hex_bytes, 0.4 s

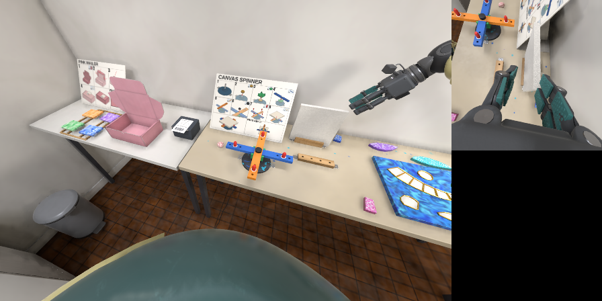R 534 322 567, -52 82 25, 50 6 86, 46. Base. Camera 576, 0 72 69, 100 0 0

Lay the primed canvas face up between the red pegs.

72698B8579447FA644970800800800
